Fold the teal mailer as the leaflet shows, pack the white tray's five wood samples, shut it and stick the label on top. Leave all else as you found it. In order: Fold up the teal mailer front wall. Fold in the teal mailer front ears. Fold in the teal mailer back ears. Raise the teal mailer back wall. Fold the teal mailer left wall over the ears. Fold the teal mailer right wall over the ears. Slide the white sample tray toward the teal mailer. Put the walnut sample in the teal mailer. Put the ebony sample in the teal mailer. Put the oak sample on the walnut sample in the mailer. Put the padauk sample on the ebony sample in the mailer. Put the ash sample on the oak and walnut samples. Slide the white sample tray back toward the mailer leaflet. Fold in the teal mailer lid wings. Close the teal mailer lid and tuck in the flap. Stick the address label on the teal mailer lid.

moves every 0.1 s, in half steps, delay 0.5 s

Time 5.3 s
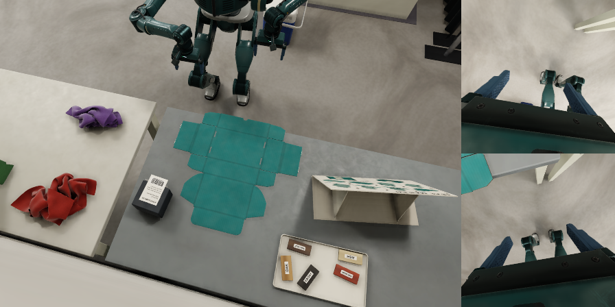C566 R453792485500600500403500522110e400761532 L545780494500600500402500521110e599718546

hold
R500496500 L500496500
R500488500e500488500 L500488500e500488500
R500476500e500474500 L500474500e500474500
R500464500e500464500 L500464500e500462500
R500454500e500456500 L500454500e500458500
R500448500e503452499 L500448500e499456502
R500452500e501456498 L500454500e499458502
R500458500e500460500 L500460500e500460500
R500462500e500460500 L500462500e500460500
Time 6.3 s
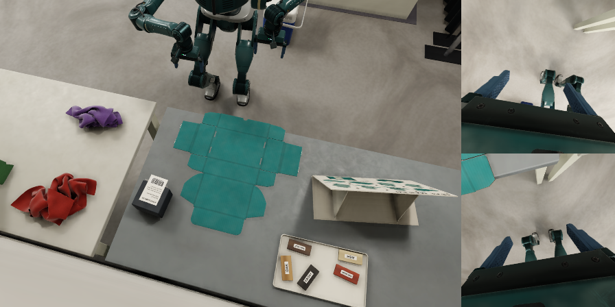C566 R453787485500600500403500523110e400756532 L545775494500600500402500521110e599713546

R500460500e500460500 L500460500e500460500
R500462500e500462500 L500462500e500460500
R500462500e500462500 L500462500e500460500
R500460500e500460500 L500460500e500460500
R500460500e500460500 L500460500e500460500
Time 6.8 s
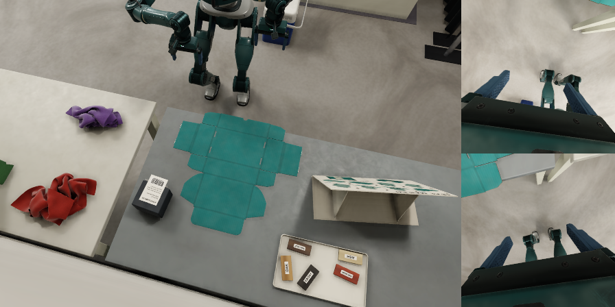C566 R453774485500600500403500522110e400744532 L545763494500600500402500521110e599702546

R500462500e500460500 L500462500e500460500
R500462500e500460500 L500462500e500460500
R500460500e500460500 L500460500e500460500
R500460500e500462500 L500460500e500462500
R500464500e500462500 L500464500e501462498
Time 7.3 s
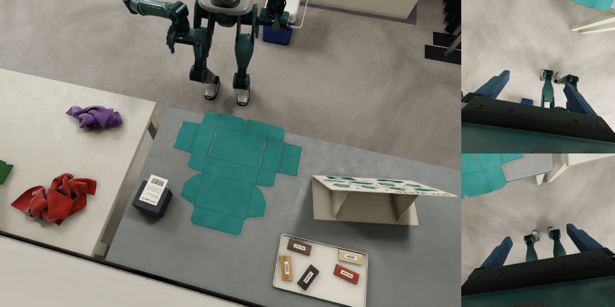C566 R453763485500600500403500522110e400733532 L545752494500600500402500521110e599690546

R500472500e497466501 L500472500e502462497
R500486500e497480501 L500484500e501476498
R500496500 L500496500
hold
hold
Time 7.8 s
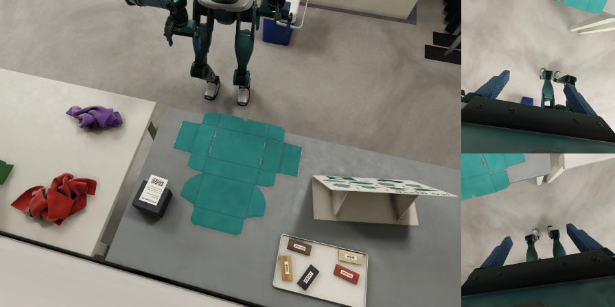C566 R453752485500600500403500522110e400722532 L545741494500600500402500521110e599680546

hold
hold
B501501500
B506504500
B513509499
B521515498
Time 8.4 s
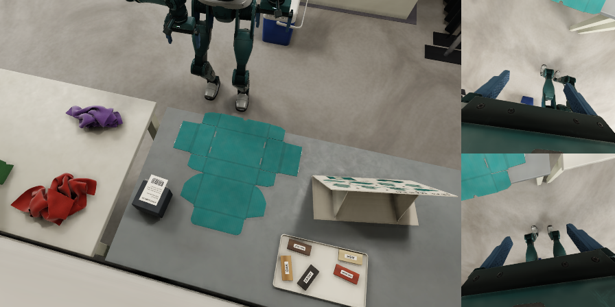C566 R453751485500600500403500523110e400719532 L545739494500600500402500521110e599677546

B527520498
B533524497
B538527497
B543530497
B547533496
B550535496
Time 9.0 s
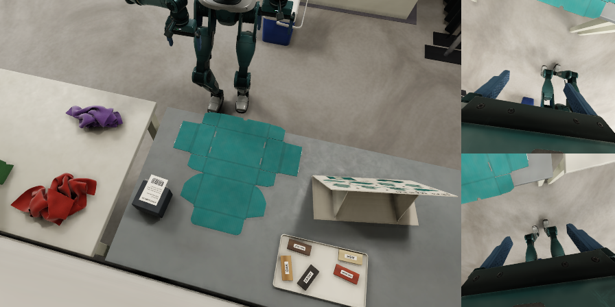C566 R456751478500600500403500523110e404719523 L548739487500600500402500522110e603677536

B551536496
B551536496
B550536496
B549534496
B546532496
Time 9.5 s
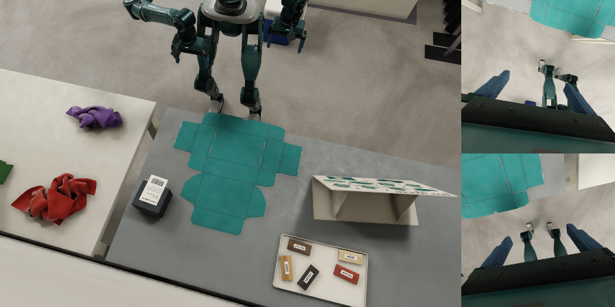C566 R465751452500600500403500524110e414719497 L557739460500600500403500523110e613677507

B543530497
B538528497
B533524497
B528520498
B521515499
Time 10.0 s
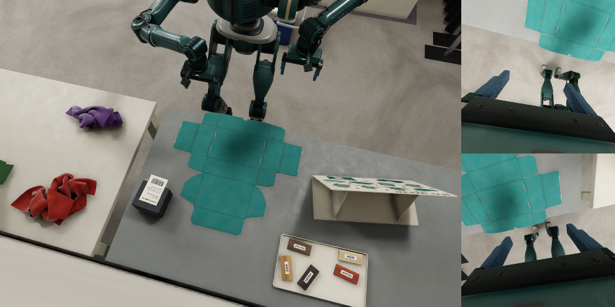C566 R476751421500600500403500526110e425719467 L568739427500600500403500524110e624677474

B514510499
B507505499
hold
hold
hold
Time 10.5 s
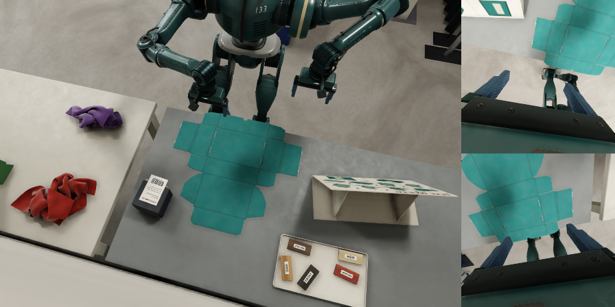C566 R483751400500600500404500527110e432719448 L575739405500600500403500525110e631677454

hold
hold
hold
R506502501501502498500
R513504501501504494500
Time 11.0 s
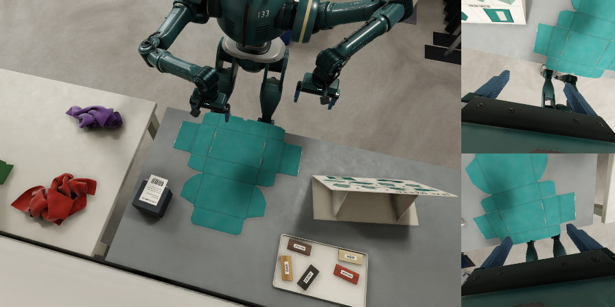C566 R484751397500600500404500527110e432719446 L576739402500600500403500526110e632677451

R521508504501508491500e497500501
R529512506501510487500e495498501
R539512510503514483500e497500501
R548512510506518478500e496506502
R556514516508522475500e497504501
R561514519512526472500e497504501
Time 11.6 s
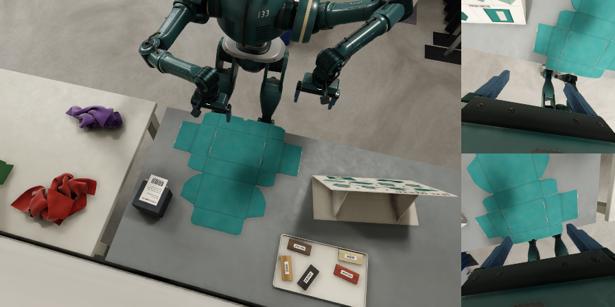C566 R486752397504600501405504530110e433720446 L576739402500600500403500526110e632677451

R568510523516530470500e496508502
R575508527523534467500e496508502
R578506529529538464500e492508505
R581500533535544463500e493506503
R581492533542550462500e493506503
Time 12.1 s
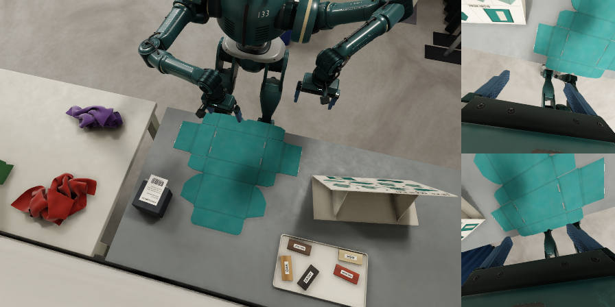C566 R500755401525597504414520548110e432720446 L576739402500600500403500526110e632677451

R581484533552552461500e492510505
R578480529561556462500e496512502
R575476523567558464500e496510502
R566474515576560464500e492512505
R558472505586564466500e492512505
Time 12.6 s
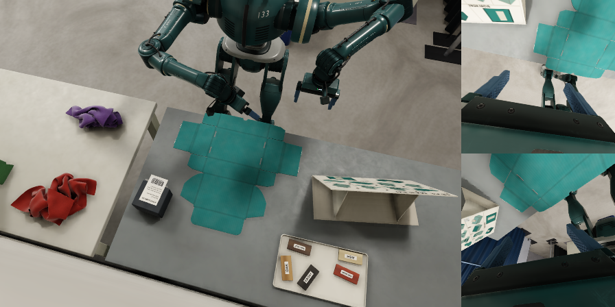C566 R522756409559580513449524582110e431722447 L576739402500600500403500526110e632677451

R547476491594564469500e492510505
R537484478600566467500e492510505
R526492465601566468500
R515502456601566468500
R508510449593564467500
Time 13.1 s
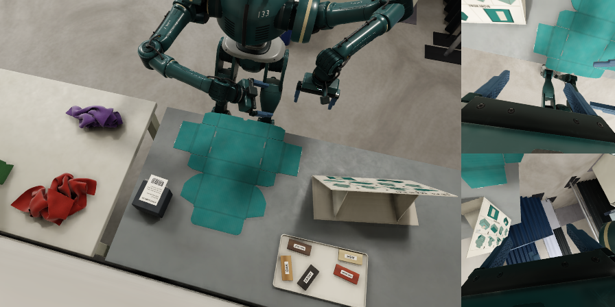C566 R541749414589544513502468595110e430725448 L576739402500600500403500526110e632677451

R500516446580562469500
R495522447566558472500
R489530449556556478500e510540504
R482540456552556485500e511544505
R475554468553554490500e513544506
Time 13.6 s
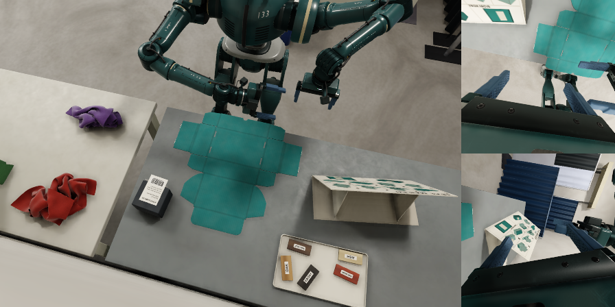C566 R548748404597516479520404518110e428730449 L576739402500600500403500526110e632677451

R470568484551550496500e513542506
R468578499551546501500e515542507
R465586516552544506500e516542508
R464588532554538512500e515540509
R464588548554534515500e515536509
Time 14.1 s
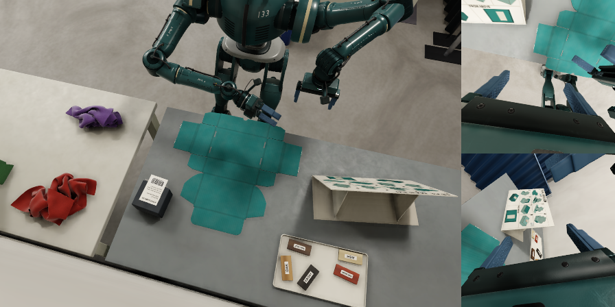C566 R544758392577521440494409459110e431740450 L576739402500600500403500526110e632677451

R465584561552528518500e515534509
R464578570549524520500e515534509
R465568577546518521500e513530510
R464558581545514523500e513528510
R466546582542510523500e514526511
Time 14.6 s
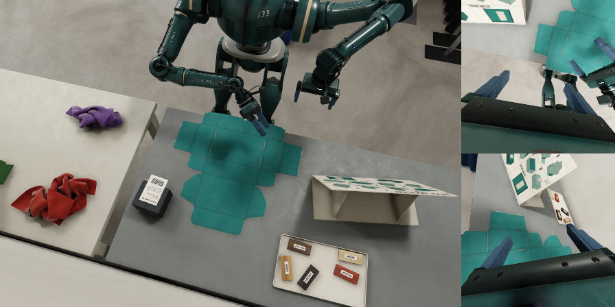C566 R534781398549558435476438426110e435751452 L576739402500600500403500526110e632677451

R467538581539508521500e513524510
R470528576534506521500e513522510
R472522569531502522500e514520508
R473514563528500519500e512516507
R474510557525500517500e507516507
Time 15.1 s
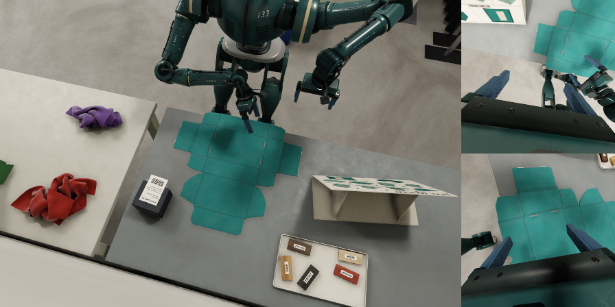C566 R525799420525589462471469409110e438759456 L576739402500600500403500526110e632677451

R480506549519498514500e507514507
R482504541517498510500e506512506
R486500531514498508500e504508505
R488500523509498508500e505506503
R493500515506498506500
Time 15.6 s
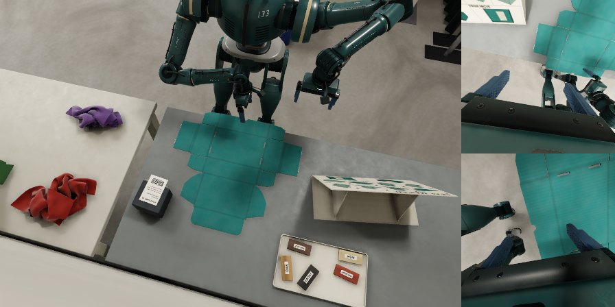C566 R517804439508599488473491404110e440765458 L576739402500600500403500526110e632677451

hold
hold
R500500500
hold
hold
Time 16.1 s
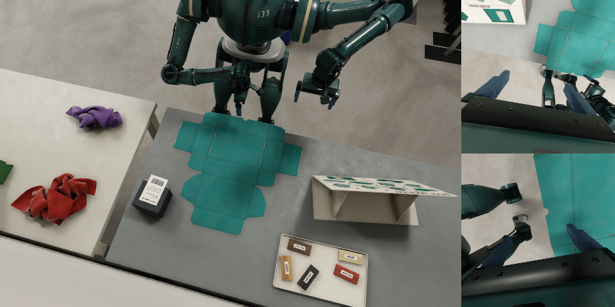C566 R513805447500600499475499403110e442767460 L576739402500600500403500526110e632677451

hold
L502502501502502501500
L504504500501504503500
L509506501501506505500e511506509
L512508503502510508500e513508513
L514512504503512511500e517512515
L514516504503514514500e521518515
L515520507502518515500e523522516
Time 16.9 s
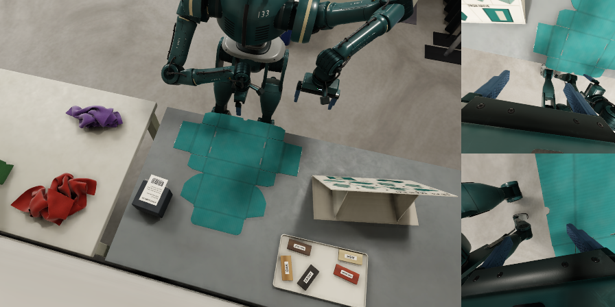C566 R513805447500600500475500403110e442767460 L576740402499600501404499527110e633678451

L514522508503522518500e525526520
L512526507501524522500e525530520
L511530509499528525500e528538519
L504532512498530527500e530540520
L499534513496532530500e527546517
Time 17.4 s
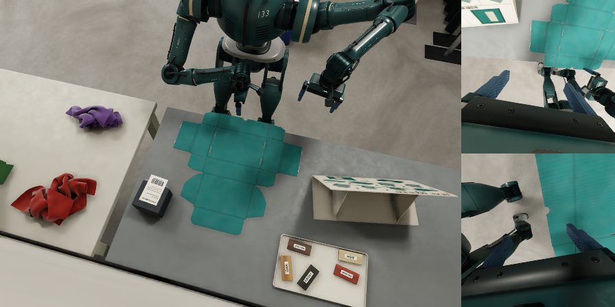C566 R513805447500600500475500403110e442767460 L580743403488599504409487539110e638682456

L490538513494536534500e527552517
L482540515489538538500e522556514
L473540517487540541500e522562511
L465538516482540541500e517566503
L456540515478540540500e511568497
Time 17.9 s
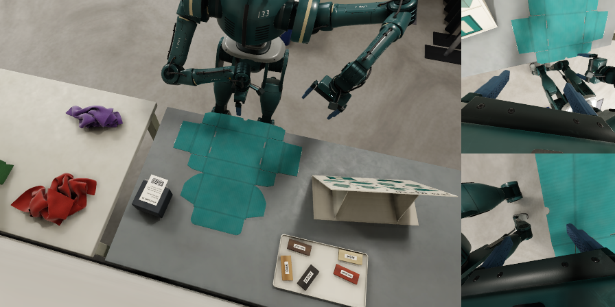C566 R513805447500600500475500403110e442767460 L582752406466593509428468562110e646692461

L447542514474542543500e507574493
L442542511471544543500
L434548504466544540500e492590471
L429556497465542535500e478588459
L425560492464544525500e465588446
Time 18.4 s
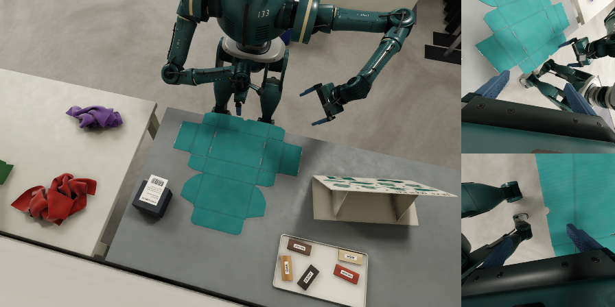C566 R513805447500600500475500403110e442767460 L573763411437576516472459587110e651710463

L426566487465544516500e453582439
L424568486465544507500e441570431
L422568485467544501500e433556429
L422562485466546498500e425540426
L424556486465548493500e419524425
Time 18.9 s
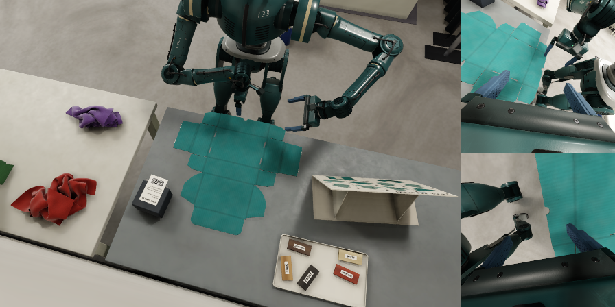C566 R513805447500600500475500403110e442767459 L554777412423558526523487597110e646734453

L426552487462548489500e416514430
L428546487461550488500e412502432
L439538484462548486500e414492441
L445532478463548484500e412482444
L452528475464548483500e414476452
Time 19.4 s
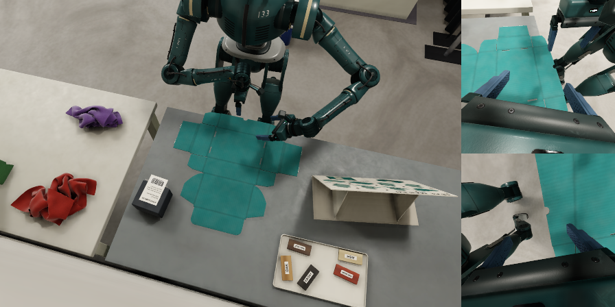C566 R513805447500600500475499403110e442767460 L533795408436567539563516576110e627748433

L458520472462544482500e420466458
L465512469464540483500e427464467
L473506467467538482500e434464474
L477502465469534481500e437468480
L481496465473530483500e446470485
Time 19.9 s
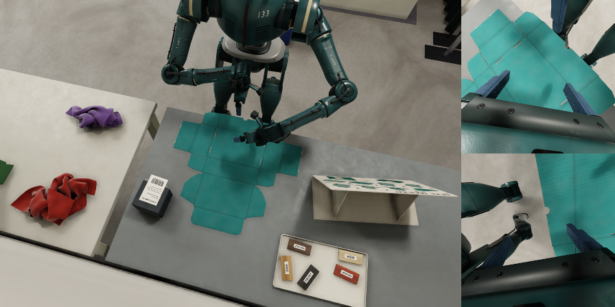C566 R513805447500600500475500403110e442767460 L516805403465587535592525530110e602746417

L484494469476526485500e457470490
L488494474480520487500e466476494
L490492478483516490500e468480495
L493492481488510493500
L496496488491506495500
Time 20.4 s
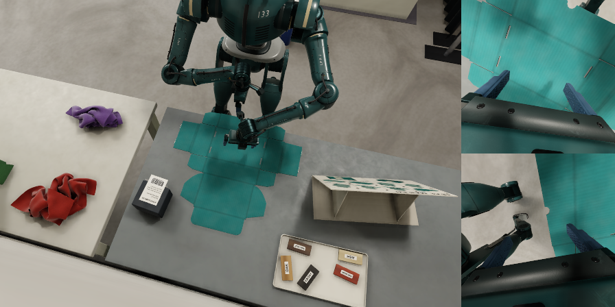C566 R513805447500600500475500403110e442767460 L508806394490599514599511490110e584737410

L499498495
hold
hold
hold
R498502499500500500460 L500502500
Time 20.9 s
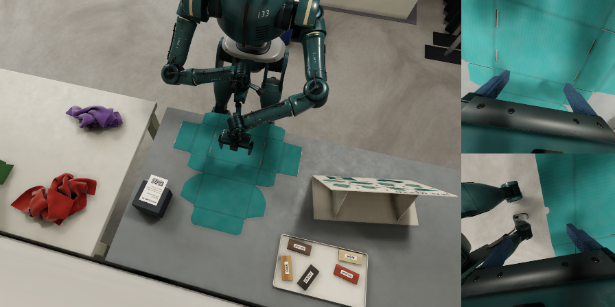C566 R513805447500600500475500403110e442767460 L506805388500600500597500475110e577732409

R497510501502500501460 L500510500500502500500
R499516502503500499460e494496499 L499518502
R500512500501500498460e493492496 L499514502
R500504500500500500460
R499500502500500500460
R500500500500500500460
R500500500500500500460
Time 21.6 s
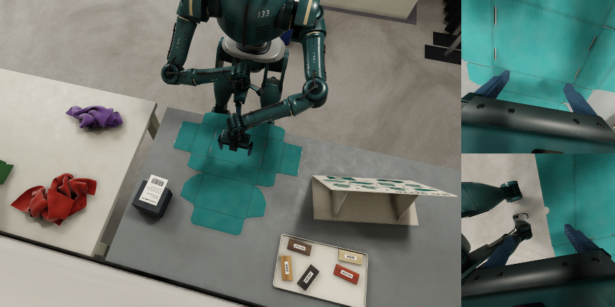C566 R513806447500600500475500403093e441767460 L506806388500600500597500475110e576733409

R500500500500500500460
R500500500500500500460
R500500500500500500465
hold
hold
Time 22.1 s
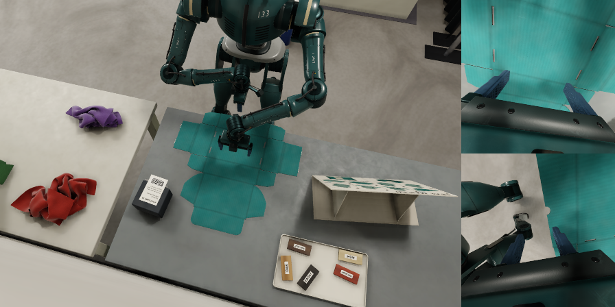C566 R513807447500600500475500403048e441766459 L506807388500600500597500474110e576733409

hold
R499504497 L500506500
R493518481 L500534500
R486532466 L498564499
R483540459 L498570499
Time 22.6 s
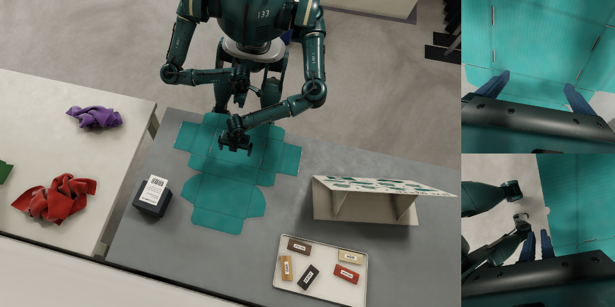C566 R513807447500600500475500403003e441766459 L506807388500600500597500474110e576733409

R484542462 L498554499
R490544478 L500534500
R497546493 L500522500
R500534500 L500518500
R500522500 L500516500
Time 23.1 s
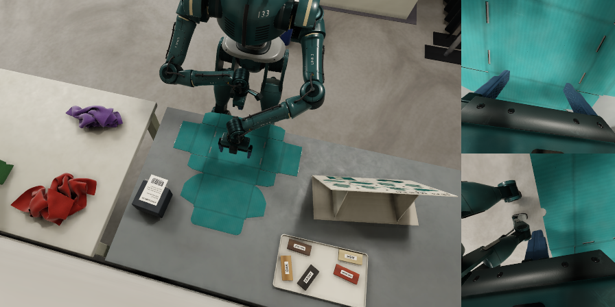C566 R511812442500600501475501403000e439766460 L506816388500600500597500474110e574739411

R500518500 L500516500e497502501
R499516497
R499516497
hold
hold
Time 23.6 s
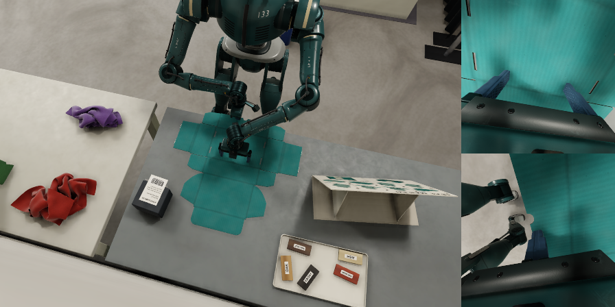C566 R509822438500600500475500403000e439768462 L505823388501600500597499474110e572742412

R500504500 L500520500
R500494504 L500524500
R505492526
R510496541 L500524500
R509508531
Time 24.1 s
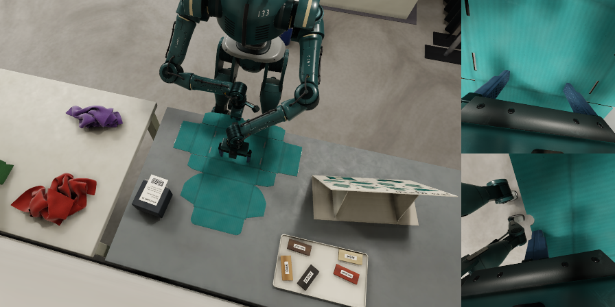C566 R509823438500600500475500403000e439769463 L505823388501600500597499474110e572742412

R503516511
R497512489
R494506475
R496500479
hold
